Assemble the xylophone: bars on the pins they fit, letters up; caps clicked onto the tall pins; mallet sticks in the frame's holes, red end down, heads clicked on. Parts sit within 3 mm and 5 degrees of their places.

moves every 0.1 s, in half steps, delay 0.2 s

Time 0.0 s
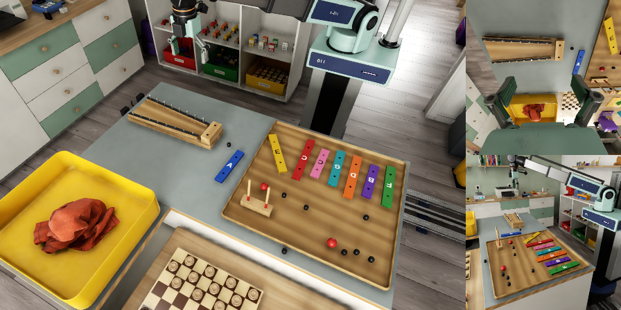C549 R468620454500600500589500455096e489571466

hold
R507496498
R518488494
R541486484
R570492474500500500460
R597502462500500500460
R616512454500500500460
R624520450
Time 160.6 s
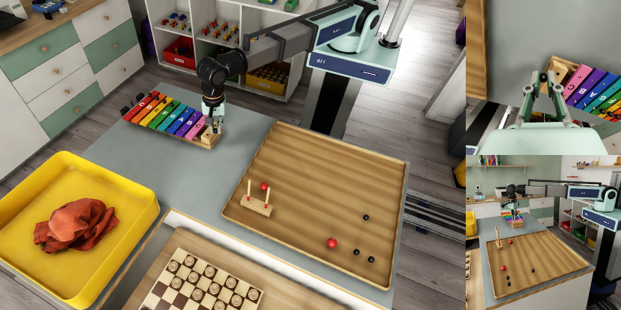C549 R483673433500600500401500511013e502617448

R401502605502534501500
R401504605502532501500
R401506605502532501500
R404508602500532500500
R411512596500530500500
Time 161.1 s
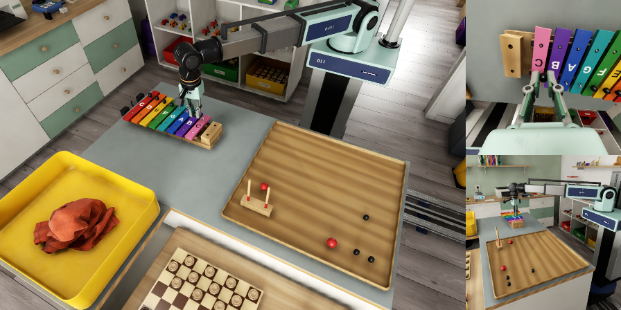C549 R463673454500600500406500533013e485617466

R427516580502522501500
R444518560502516501500
R466516537
R482512519
hold
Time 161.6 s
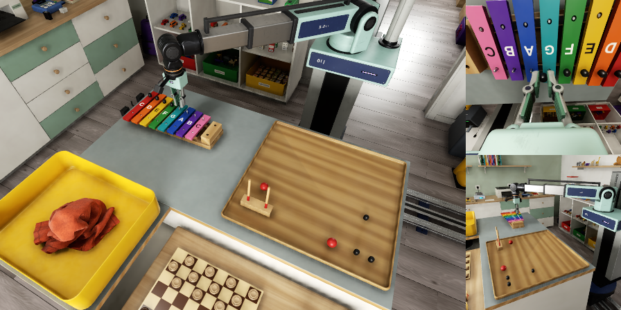C549 R449676470500600500412500548013e472620479

hold
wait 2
R500506500
R500510500
R500516500
R500520500
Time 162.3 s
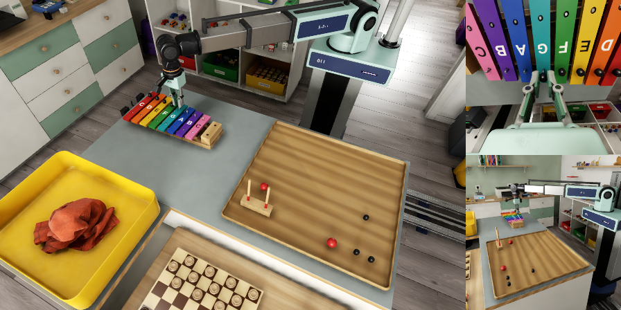C549 R448678470500600500412500548013e471621480

R500522500
R500524500
R500524500
R500522500
R500516500
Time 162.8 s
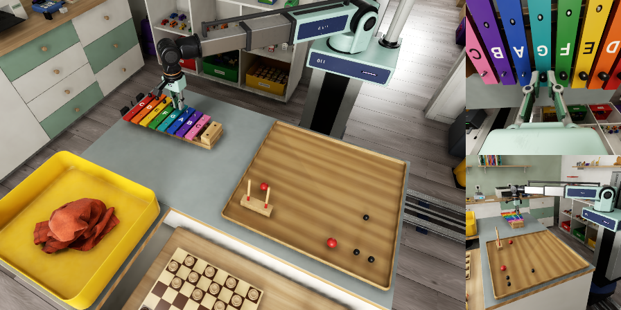C549 R448681470500600500412500548013e471625480

R500512500
R500504500
R500496500
hold
R501494498
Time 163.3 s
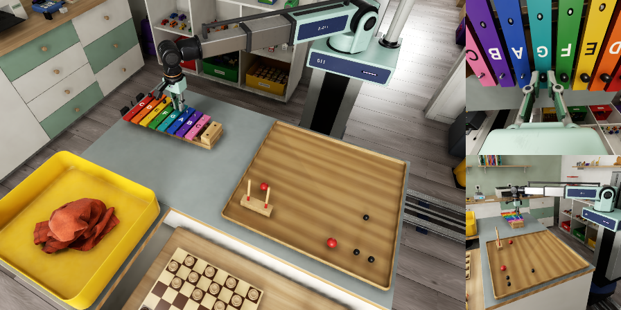C549 R448682470500600500412500548013e471625480

hold
hold
R500494500500500500511
R500496500
hold
hold
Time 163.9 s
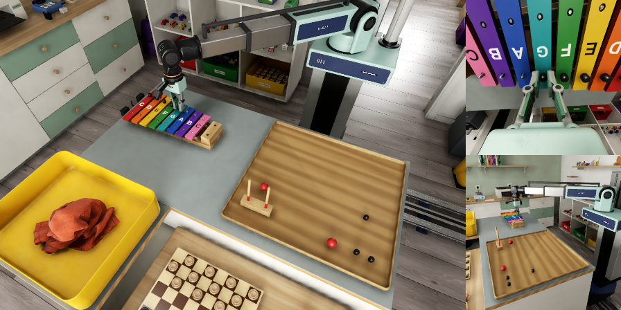C549 R449681470500600500412500548024e471625480

hold
hold
R500486500
R505470497
R525456481500498500500
R551452464500494500500
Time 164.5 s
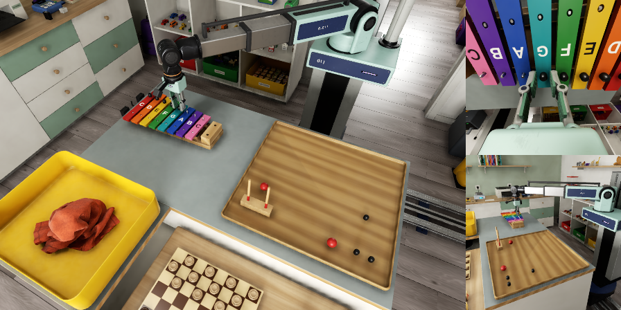C549 R449680470500600500412500548024e471623480

R580460441500490500500
R601472427500486500500
R613484419500484500500
R618490415500484500500
R620492414498484499500
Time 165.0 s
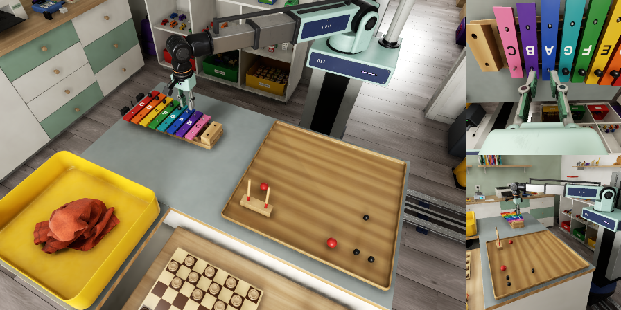C549 R463673459500600500409500542024e486617470

R620496414498482499500
R620496414498482499500
R620498414500482500500
R620498414500484500500
R618500412500484500500
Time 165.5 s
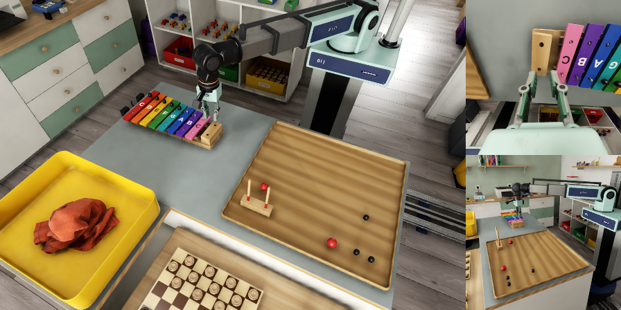C549 R490672440500600500404500530024e507616456

R618500412498484499500
R620500414498482499500
R620502414498482499500
R620502414498482499500
R620502414501484498500
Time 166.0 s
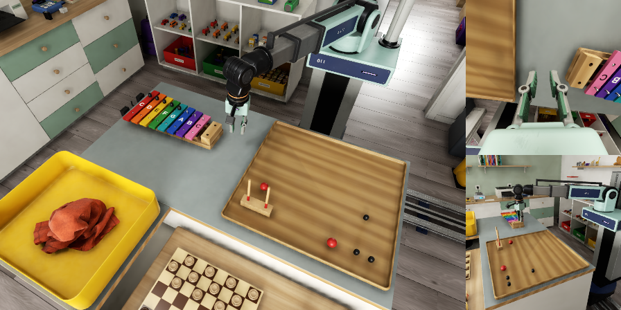C549 R513672422499600500402499518024e528616442

R620502414501484498500
R620502414500484500500
R620504414498482499500
R620504414498482499500
R620504414498484499500
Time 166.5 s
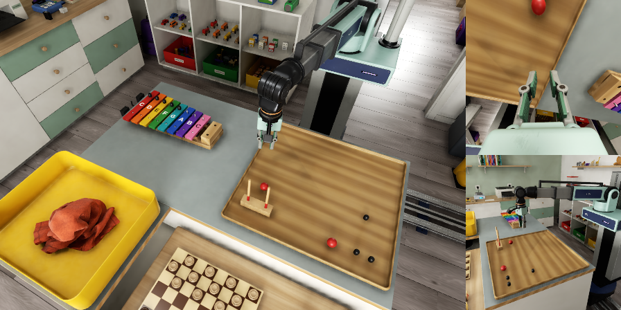C549 R537672404499600500400499507024e548616427

R618504412498484499500
R618504412498484499500
R618506412500482500500
R620506414500482500500
R620508414500484500500
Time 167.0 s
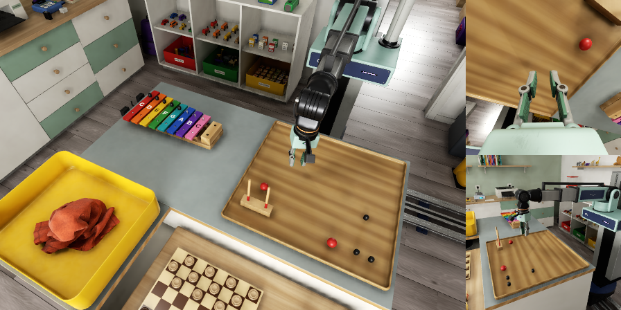C549 R558673388500600500400500496024e568617411

R620508414500484497500
R620510414500484497500
R620512414500482497500
R620516414498482499500
R617520414500482500500
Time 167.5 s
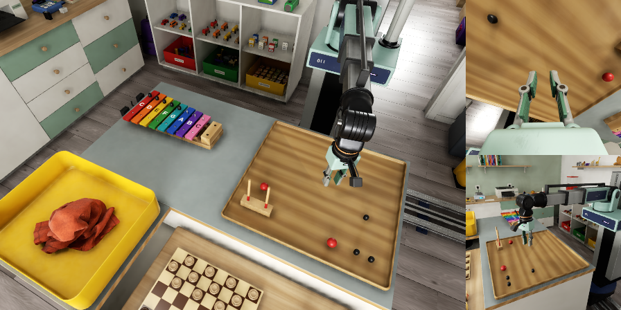C549 R584675369500600500401500483024e588619395

R608526422500484500500
R595530432500486500500
R569532452
R543528468
R522520485
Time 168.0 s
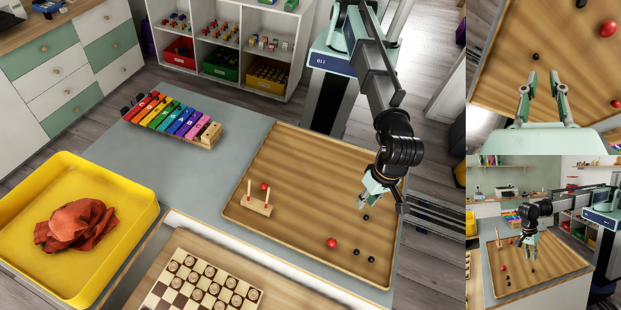C549 R603680355499600501404500474024e605623380

hold
hold
R500502500
hold
hold
R499518502
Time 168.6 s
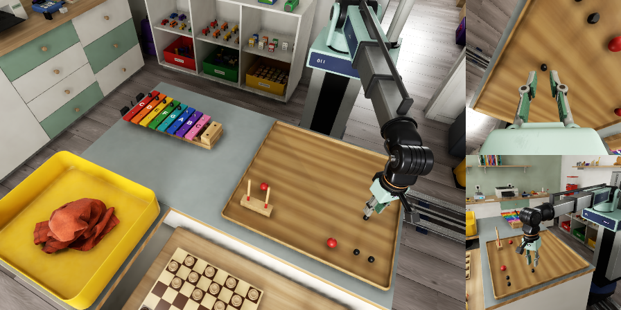C549 R605682354500600500404500473024e608625378

R499534502
R499550502
R499554502
R500548500
R500538500
hold
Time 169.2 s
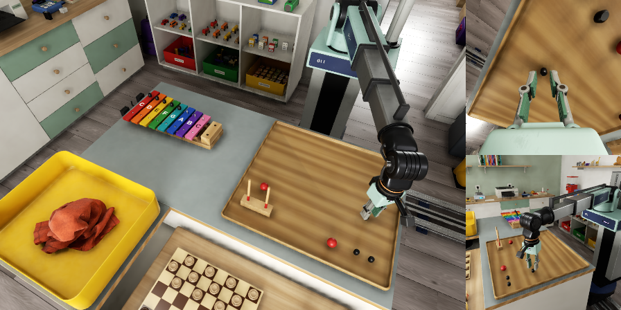C549 R605690354500600500404500473024e607633379

hold
hold
R500502500500500500476
hold
hold
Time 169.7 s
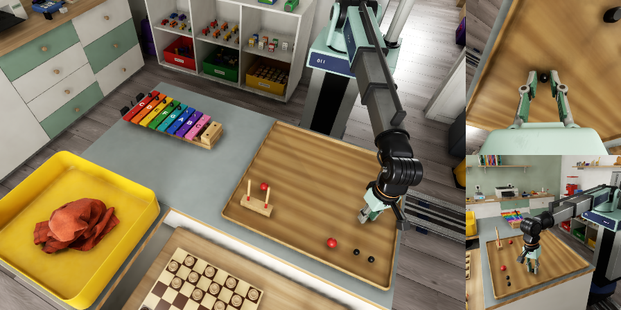C549 R605694354500600500404500473024e607635378

hold
hold
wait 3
R500484500
R496468502
R480446515500502500500
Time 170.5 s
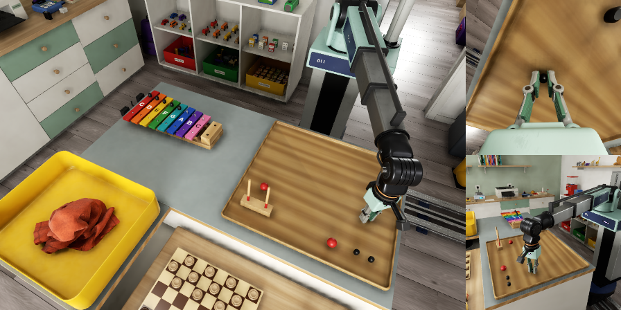C549 R605693354500600500404500473014e607635378

R459434529500506500500
R432436551500510500500
R408446567500514500500
R394460579500516500500
R386470583500518500500
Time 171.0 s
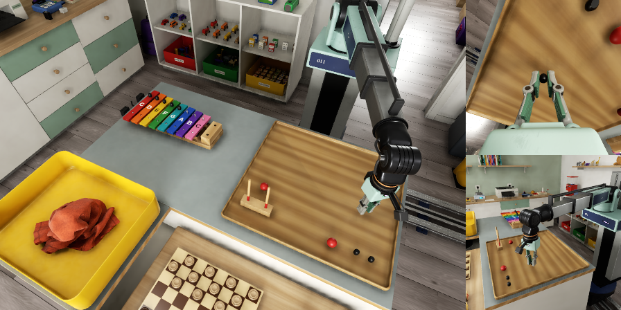C549 R596682360500600500403500478014e600625385

R383478586500518500500
R383480586500518500500
R382484588500518500500
R383486586502518501500
R382490588502518501500
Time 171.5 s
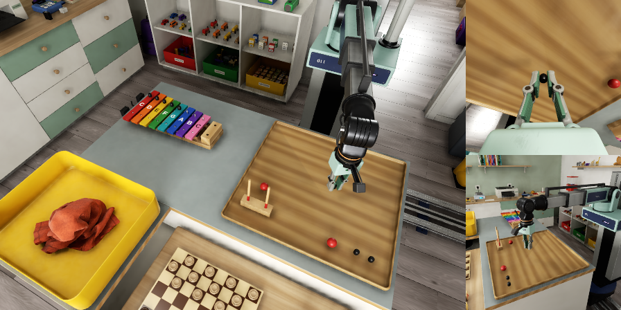C549 R575677376501600500401501489014e580621402

R383490586502518501500
R382492588502518501500
R380492586502518501500
R380494586502518501500
R383494586500518500500
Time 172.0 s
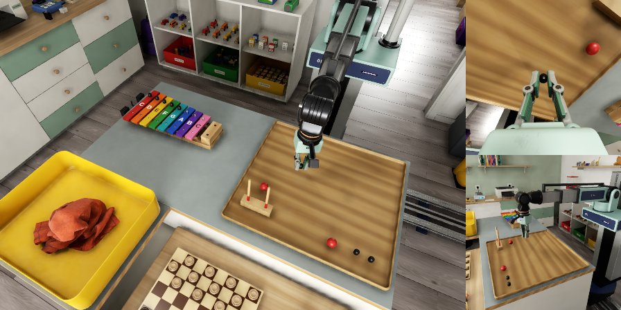C549 R552675394501600500400501501014e560619417

R383494586499516502500
R383494586499516502500
R382494588502518501500
R382496588502518501500
R382496588502518501500
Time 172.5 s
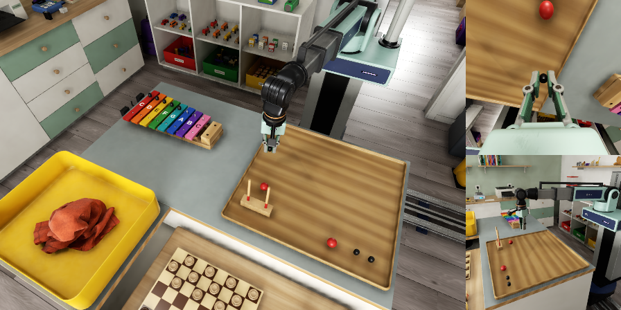C549 R526674413500600499401501514014e541618433

R382498588502518501500
R382498588502518501500
R382498588500518500500
R382498588500518500500
R382498588500516500500
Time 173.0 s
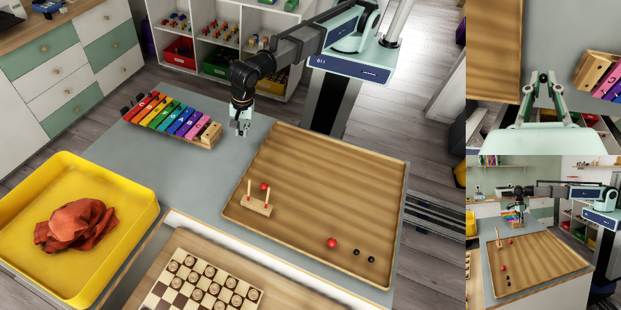C549 R502673431500600500404500527014e520617447

R382500588502518501500
R382502588502518501500
R382504588502518501500
R383506586502518501500
R386508583502516501500
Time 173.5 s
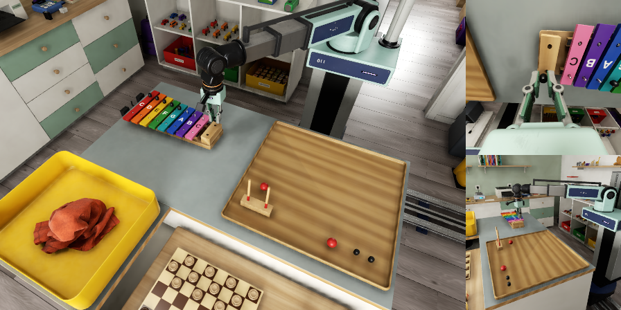C549 R481673446501600500407501537014e499617462

R395512578500516500500
R413516564499512502500
R435520550
R459516529
R478512515502502501500
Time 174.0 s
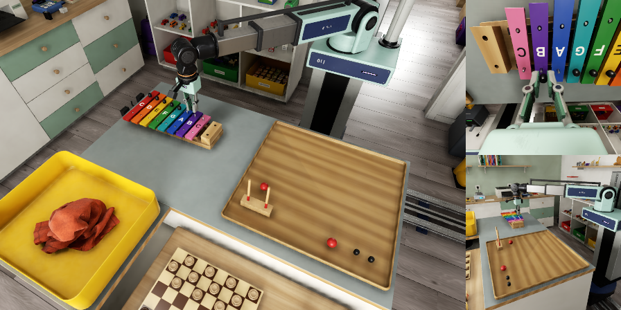C549 R461675462501600500412501547014e481620474

hold
R499504502
hold
hold
hold
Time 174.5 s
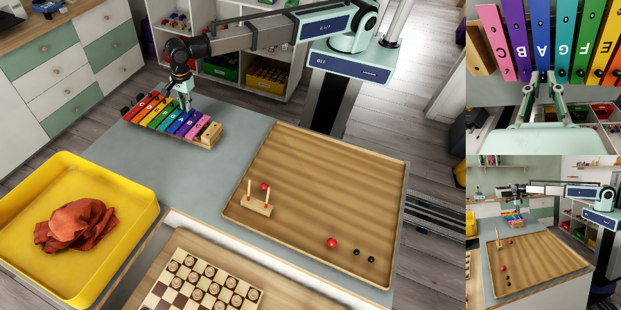C549 R457677465500600500412500548014e479621475

R500504500
R500510500
R500516500
R500518500
R500520500
R500522500
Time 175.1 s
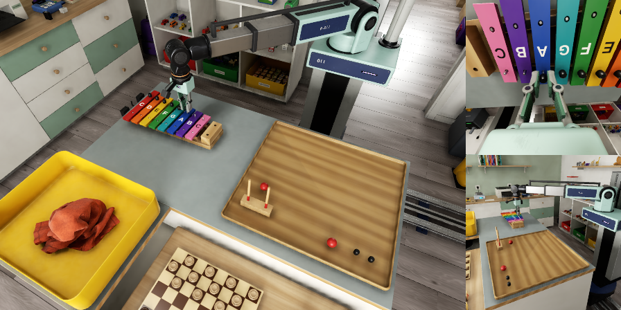C549 R457679465500600500412500548014e479623475

R500524500
R500524500
hold
R500512500
R500504500
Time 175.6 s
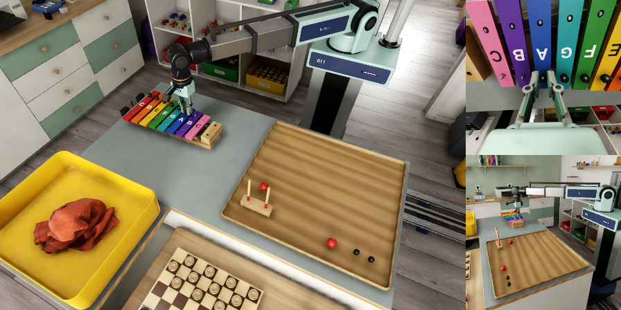C549 R457682465500600500412500548014e479626475

R500496500
hold
R500494500
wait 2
R500494500500500500510
hold
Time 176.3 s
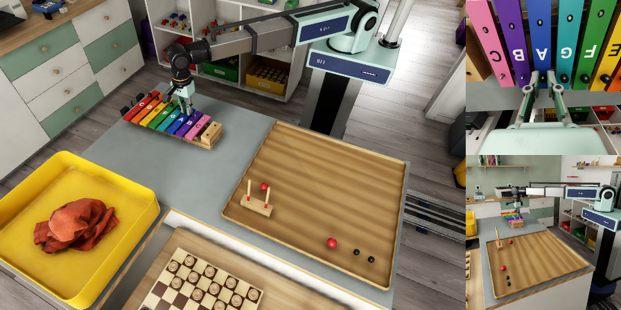C549 R457682465500600500412500548014e479625475

hold
hold
R500502500
hold
hold
R500486500
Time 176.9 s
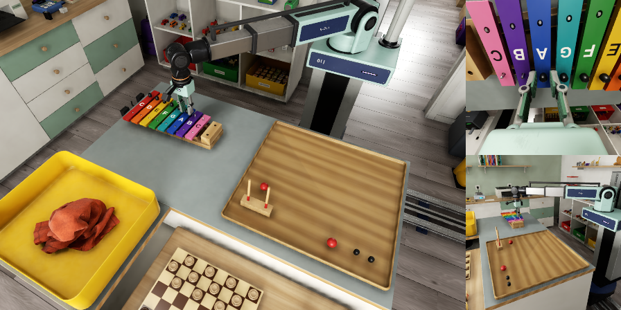C549 R457682465500600500412500548024e479625475

R504470495
R522456479500498500500
R542454457500494500500
R568462431500490500500
R585472412500486500503
R596484402500482500500
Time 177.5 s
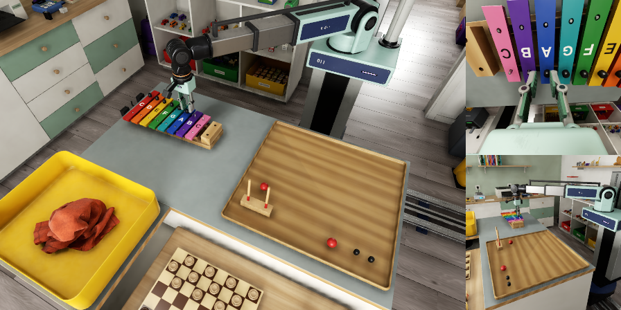C549 R462675459500600500411500546024e484619471

R601488399500482500500
R601492399500482500500
R602494397498482499500
R602496397498482499500
R602498397498480499500
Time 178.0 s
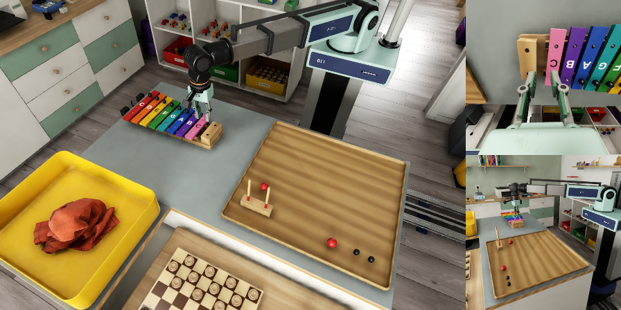C549 R481672439500600500406499535027e501616454

R602500397500480500500
R602500397500482500500
R602500397500482500500
R602500397498482499500
R602500397498482499500
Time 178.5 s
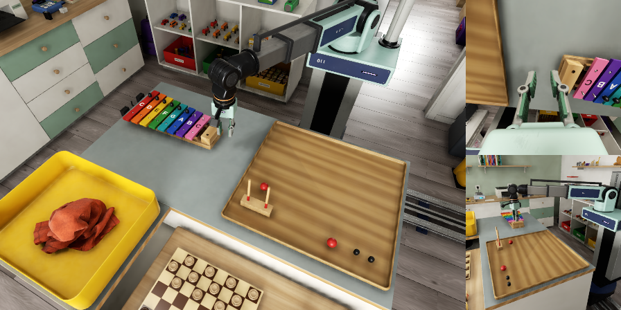C549 R499672420499600500403499523027e519616436

R602502397498482499500
R602502397498482499500
R601502396500480500500
R601502396500480500500
R601502396500482500500
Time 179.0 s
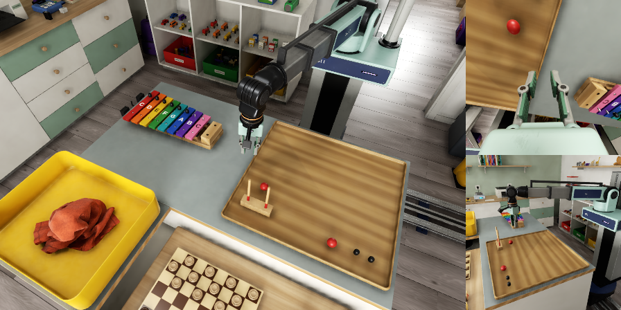C549 R522672398500600500400500510027e536616418

R602504397498482499500
R602504397498482499500
R602504397498482499500
R602504397500482500500
R602506397500482500500
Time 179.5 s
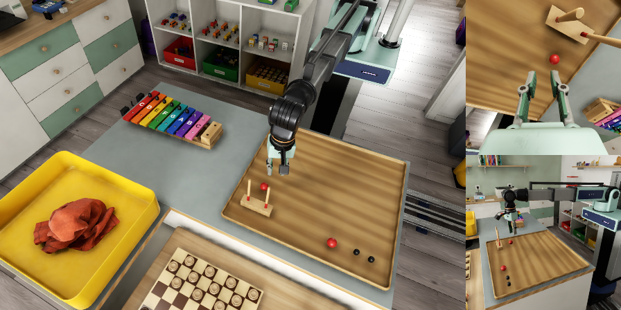C549 R540673379500600500400500498027e553617399

R602506397500480500500
R602508397500480497500
R602508397500482497500
R601510396498482499500
R601514396498482499500
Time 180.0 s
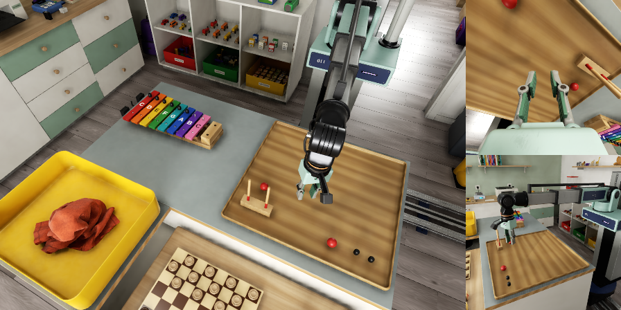C549 R560674358500600500401500485027e570618379

R601516399500482500500
R600520400500482500500
R592526407500482500500
R580530418498484499500
R559530442
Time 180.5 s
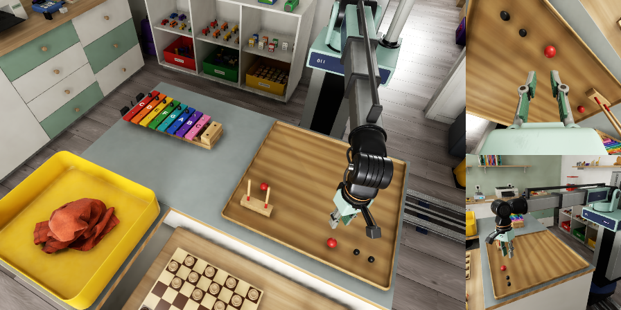C549 R580677337500600500404500473027e586621359

R537528463
R519520482
hold
hold
hold
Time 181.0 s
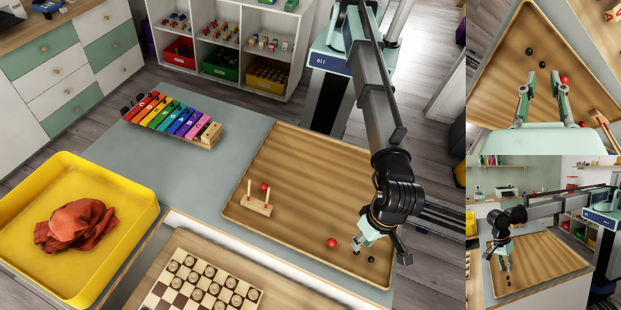C549 R589682327500600500406500467027e593625352

hold
R500518500
R500534500
R500552500
R500556500
R500548500
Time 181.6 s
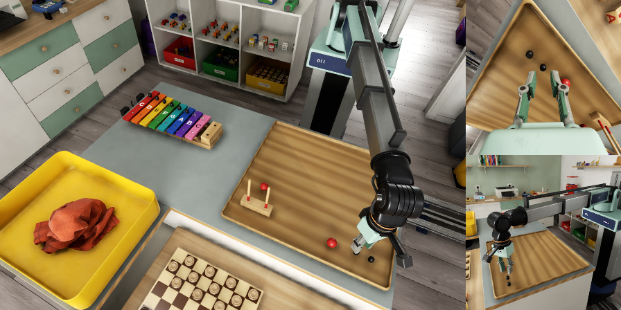C549 R589687327500600500406500467027e593629352

R500536500
R500520500
hold
hold
R500500500500500500473
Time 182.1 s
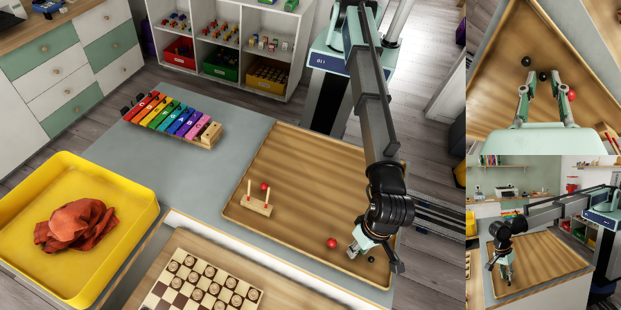C549 R589694327500600500406500467027e593635352

R500500500
hold
hold
hold
hold
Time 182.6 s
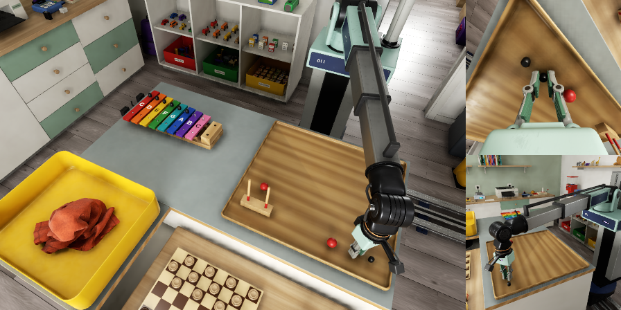C549 R589694327500600500406500467014e593635352

R500486500
R498468503
R485446516500502500500
R467434535500506500500
R441436561500512500500
R423448581500516500500
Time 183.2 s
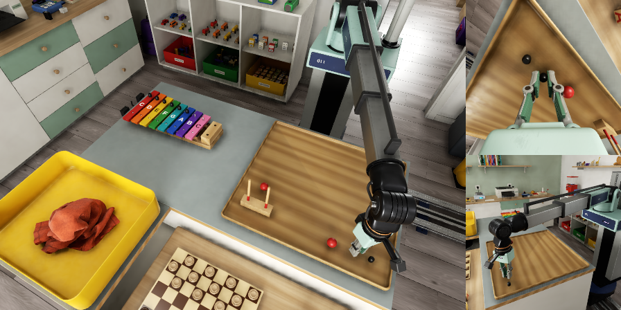C549 R588687329500600500405500468014e592629354

R410460594500518500500
R405470601502518501500
R404476602502518501500
R402480604502518501500
R401484605500520500500
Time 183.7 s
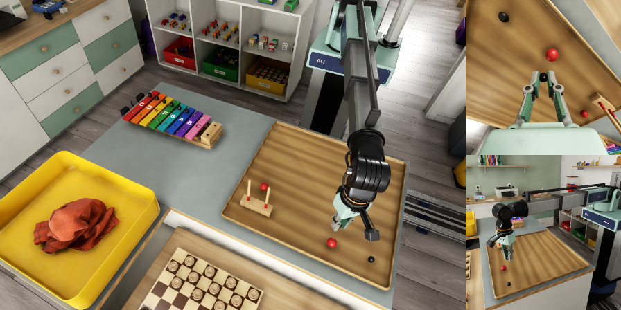C549 R571678347500600500402500479014e577622371

R401486605500520500500
R401488605500520500500
R401490602502520501500
R399492604502518501500
R399492604502518501500
